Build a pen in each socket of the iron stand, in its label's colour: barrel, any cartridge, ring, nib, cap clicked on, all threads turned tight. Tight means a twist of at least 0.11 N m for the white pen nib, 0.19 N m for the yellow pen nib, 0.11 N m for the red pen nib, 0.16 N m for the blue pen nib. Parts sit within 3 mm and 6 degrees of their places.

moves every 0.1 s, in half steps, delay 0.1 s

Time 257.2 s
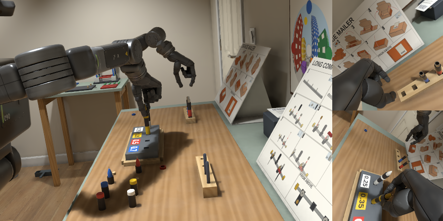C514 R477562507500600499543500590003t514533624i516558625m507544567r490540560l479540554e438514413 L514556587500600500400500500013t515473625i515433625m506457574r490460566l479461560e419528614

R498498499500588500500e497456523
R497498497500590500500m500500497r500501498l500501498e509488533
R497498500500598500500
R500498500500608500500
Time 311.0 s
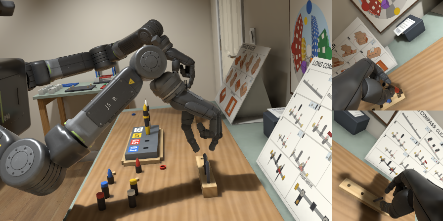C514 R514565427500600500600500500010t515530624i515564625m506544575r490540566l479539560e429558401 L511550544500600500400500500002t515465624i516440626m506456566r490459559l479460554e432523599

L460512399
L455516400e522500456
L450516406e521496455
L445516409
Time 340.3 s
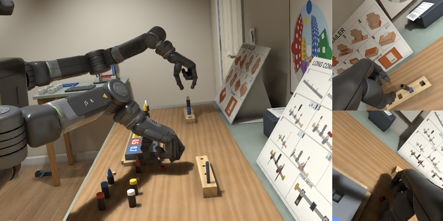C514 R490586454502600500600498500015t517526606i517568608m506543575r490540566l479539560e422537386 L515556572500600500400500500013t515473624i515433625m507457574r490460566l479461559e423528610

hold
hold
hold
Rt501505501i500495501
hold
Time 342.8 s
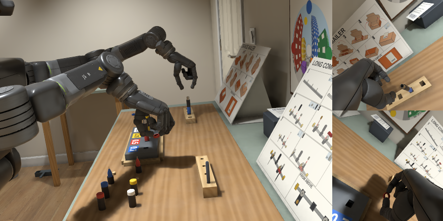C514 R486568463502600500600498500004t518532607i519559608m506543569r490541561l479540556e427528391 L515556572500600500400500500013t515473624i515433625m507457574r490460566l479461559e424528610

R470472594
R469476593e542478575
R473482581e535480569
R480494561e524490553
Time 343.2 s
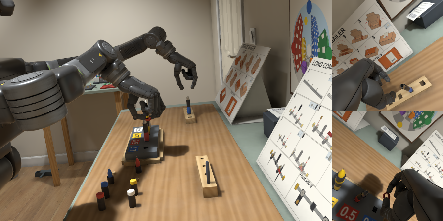C514 R480562482502600500600498500004t518532607i519559608m506543569r490541561l479540556e436524405 L515556572500600500400500500013t515473624i515433625m507457574r490460566l479461559e424528610

R487500536
R494500513
hold
hold
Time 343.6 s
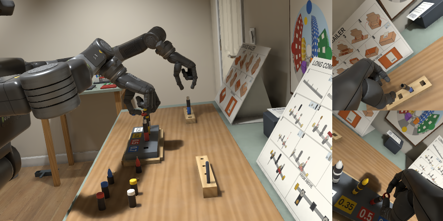C514 R478561491502600500600498499004t518532607i519559608m506543569r490541561l479540556e440523413 L515556572500600500400500500013t515473624i515433625m507457574r490460566l479461559e424528610

R497498497
hold
hold
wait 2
R498498499499500507500
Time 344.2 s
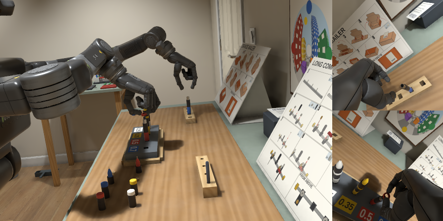C514 R478561491502600500600498500004t518532607i519559608m506543569r490541561l479540556e439523413 L515556572500600500400500500013t515473624i515433625m507457574r490460566l479461559e423528610

R498500499498500522500
R498502499498500524500
R500506497
R498510499
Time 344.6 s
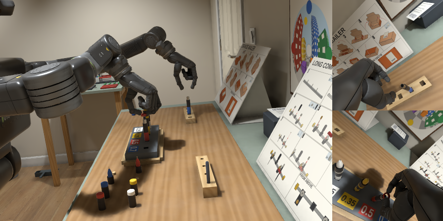C514 R477562491490599499599510499004t518532607i519559608m506543569r490541561l479540556e440523414 L515556572500600500400500500013t515473624i515433625m507457574r490460566l479461559e423528610

R497510497
R497510497
R497510497
R498512499
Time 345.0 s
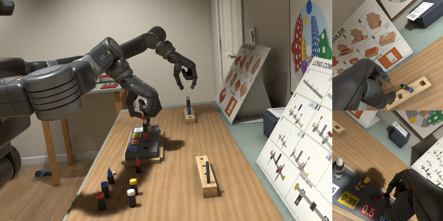C514 R477564491489599499599511499004t518532607i519559608m506543569r490541561l479540556e440524414 L515556572500600500400500500013t515473624i515433625m507457574r490460566l479461559e423528610

R498512499
R498510499
R497508497
hold
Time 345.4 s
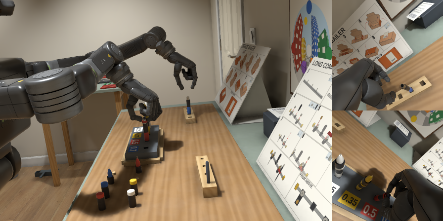C514 R477567491489599499599511499004t518532607i519559608m506543569r490541561l479540556e440526414 L515556572500600500400500500013t515473624i515433625m507457574r490460566l479461559e423528610

hold
hold
Rt500501500i500498499
Rt500501500i500499500
Rt500499500i500501500
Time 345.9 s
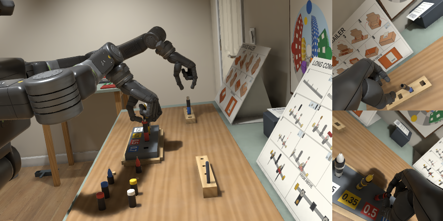C514 R477567491489599499599511499004t518532607i519559608m506543569r490541561l479540556e440526414 L515556572500600500400500500013t515473624i515433625m507457574r490460566l479461559e423528610

Rt500498500i500502500
Rt500497500i500503500
R498498499t500496500i500505500m500500501r500500501l500500501
Rt499495500i499507499m500500503r500500502l500500502
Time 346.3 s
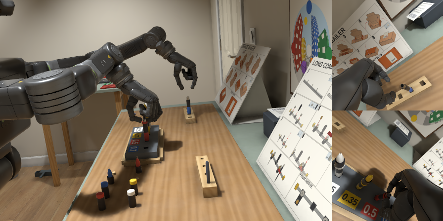C514 R477567491489599499599511499007t518530607i519561608m506543569r490541561l479540556e440526414 L515556572500600500400500500013t515473624i515433625m507457574r490460566l479461559e423528610

Rm500500504r500499503
Rr500499503l500500502
Rm500500502r500500502
R498494499r500500502l500500501
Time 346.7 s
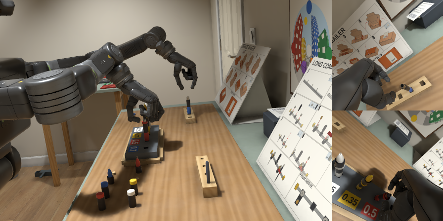C514 R477567491489599499599511499015t517525607i518568607m506543573r490540564l478540558e440526414 L515556572500600500400500500013t515473624i515433625m507457574r490460566l479461559e423528610

R498488499m500500501
R498484499l501500501
Rl501499501
R497494497
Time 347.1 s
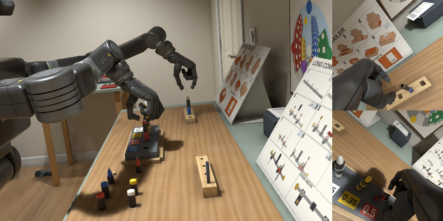C514 R477565491489599499599511499015t517525607i518568607m506543574r490540566l479540559e440526414 L515556572500600500400500500013t515473624i515433625m507457574r490460566l479461559e423528610

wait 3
Rt500499502i499502504
Rt501491511i498512513
Rt500477517i497526517
Rt500468513i499529511
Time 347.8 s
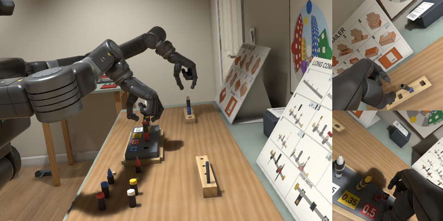C514 R477565491489599499599511499025t518520614i516577618m506543574r490540566l479539560e440525414 L515556572500600500400500500013t515473624i515433625m507457574r490460566l479461559e423528610

Rt500474505i500522502
Rt498486500i501511499
Rt497494499
Rt498497499
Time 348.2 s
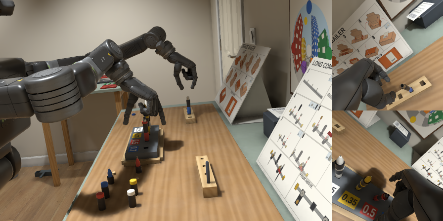C514 R477565491489599499599511499070t516490624i515605624m506543574r490540566l479539560e440525414 L515556572500600500400500500013t515473624i515433625m507457574r490460566l479461559e423528610

hold
R498498496t500501500i500499500
R495504471501500498500t500506502i500494502
R492512437501500496500t500512501i500489501e473508437
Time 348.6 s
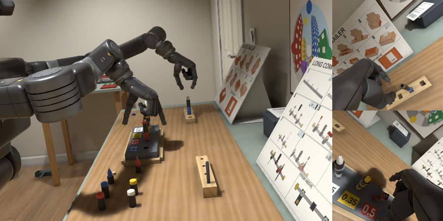C514 R477565490490599499599510500070t515489623i515604624m506543574r490540566l479539560e440525414 L515556572500600500400500500013t515473624i515433625m507457574r490460566l479461559e423528610

R488520406501500493500t500515501i500484501e456512408
R484522389500500490500e442516400
R485524385500500490500t500510500i500490500e431522398
R485522388500500490500t500512500i500488500e422520402
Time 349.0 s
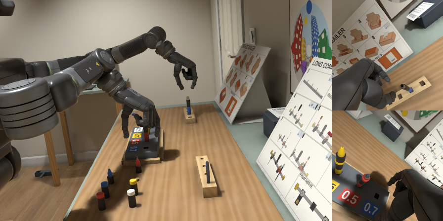C514 R475570471495600500600505500046t515504625i515588625m506543574r490540566l479539560e432528398 L515556572500600500400500500013t515473624i515433625m507457574r490460566l479461559e424528610

R486522402501498493500t500512500i500488500e426516420
R488516419501500496500t500510500i500488500
R493508451500500497500t500509500i500489500
R495502481t500509500i500495500
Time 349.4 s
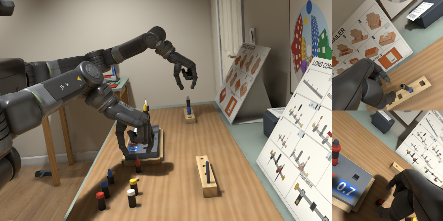C514 R474574452500600500600500500026t515518625i515573626m506543574r490540566l479539560e418531381 L515556572500600500400500500013t515473624i515433625m507457574r490460566l479461559e424528610

Rt500502500
Rt500502499i500494499m500500499r500500499l500500499
Rt500503500i499497500m500500501r499500500l500501500
Rt500504499i500497499m499500500
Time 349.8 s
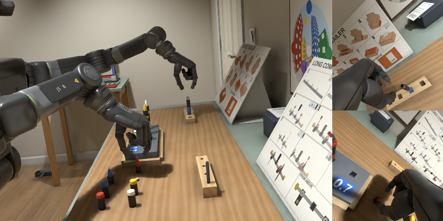C514 R473574452500600500600500500017t515523624i516567625m506543574r490540566l479539559e415531379 L515556572500600500400500500013t515473624i515433625m507457574r490460566l479461559e424528610

Rt500501500i500501500m500500501l500500501
Rt500501500i500499500
Rt500503500i500497500m500500498r500500498l500500499
Rt500501500i500501500m500501500r501500500l501500500
hold
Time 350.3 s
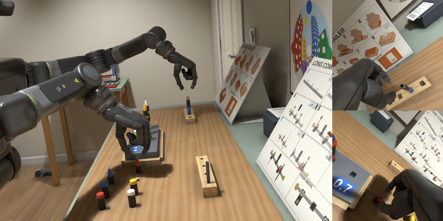C514 R473574452500600500600500500012t515527624i516564625m506543573r490540565l478539559e415531379 L515556572500600500400500500013t515473624i515433625m507457574r490460566l479461559e424528610

Rm500500501r500500501l500500501
hold
hold
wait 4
R497522500
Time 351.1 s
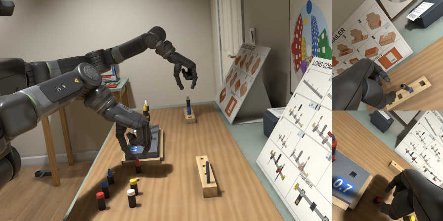C514 R473574452500600500600500500014t515527624i516567625m506544574r490540566l478539560e415531379 L515556572500600500400500500013t515473624i515433625m507457574r490460566l479461559e424528610

R497544500
R497550500
R498538499
R498522499
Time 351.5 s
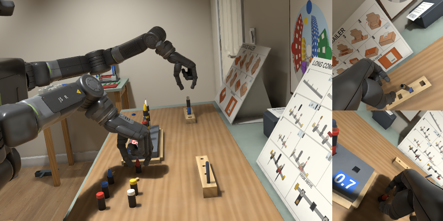C514 R473582452500600500600500500014t515527624i516567625m506544574r490540566l478539560e415535379 L515556572500600500400500500013t515473624i515433625m507457574r490460566l479461559e424528610

R498508499
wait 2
Rt500502500i500499500
Rt500505500i500496500
hold
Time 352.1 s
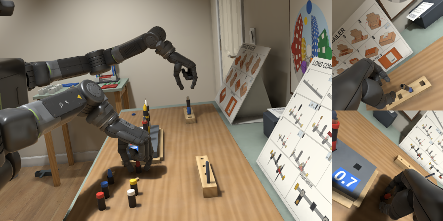C514 R473584452500600500600500500013t515527624i516567625m506544574r490540566l478539560e415536379 L515556572500600500400500500013t515473624i515433625m507457574r490460566l479461559e424528610

Rt500504500i500496500
Rt500503500i500496500
R497498500t500503500i500496500
Rt500504500i500496500
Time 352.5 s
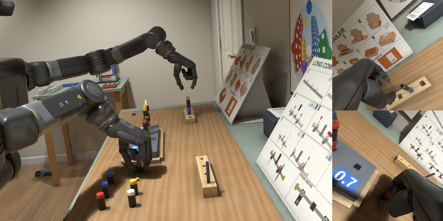C514 R473584452500600500600500500006t515532624i516562625m506543574r490540566l478539560e415536379 L515556572500600500400500500013t515473624i515433625m507457574r490460566l479461559e424528610

Rt500502499i500498499
Rt500505498i501494498m500500498r500500498l501500498
Rm500500497r500500497
R498494499500498500500t500506499m500500497r500500497l501500497
